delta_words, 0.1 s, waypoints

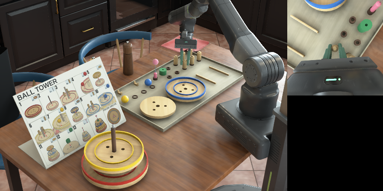R 204 1111 2004, -6 89 -45, -99 0 13, 21. Base. Camera 1152, 0 55 84, 100 1 0

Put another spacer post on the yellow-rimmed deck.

R up 17 near 1 cw 1 close 21 B500500500
